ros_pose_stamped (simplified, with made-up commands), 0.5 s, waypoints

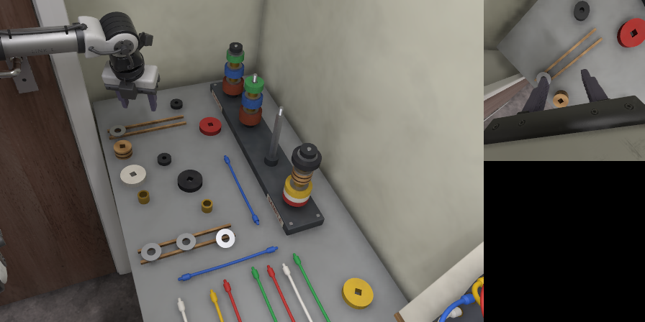R 735 246 903, 22 13 -97, 53 -85 1, 57. Base. Camera 250 -369 1555, 57 36 -74, 61 -79 8
pose: {position: {x: 0.7347, y: 0.2460, z: 0.9034}, orientation: {x: -0.953, y: -0.276, z: -0.123, w: 0.032}}
gripper: {position: 0.0572}
base: {forward: 0.0000, left: 0.0000, turn_left: 0.000}

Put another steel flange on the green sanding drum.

pose: {position: {x: 0.6972, y: 0.2960, z: 0.8743}, orientation: {x: -0.935, y: -0.329, z: -0.125, w: 0.042}}
base: {forward: 0.0001, left: 0.0000, turn_left: 0.000}
